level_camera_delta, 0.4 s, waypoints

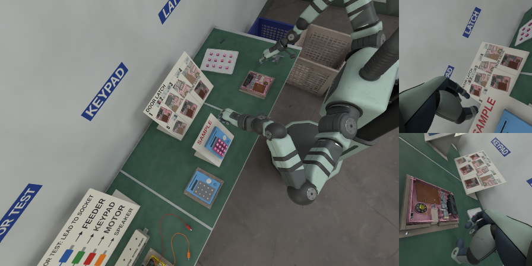R 220 1010 831, -12 99 7, -99 -11 -12, 16, tips 14 20 90, 14 59 92, 6 37 62, -8 34 55. L -44 808 380, -51 86 11, 65 46 -60, 11, tips 13 -23 104, 12 -56 105, 5 -36 62, -8 -34 55. Base. Camera 1093, -17 91 37, 98 19 0

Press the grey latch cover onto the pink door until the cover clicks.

R540498532504451499501t500500501i500500500m500500500r500500500 L500501500500500500499t500500500i501500500m500500500r500500500 B500500500
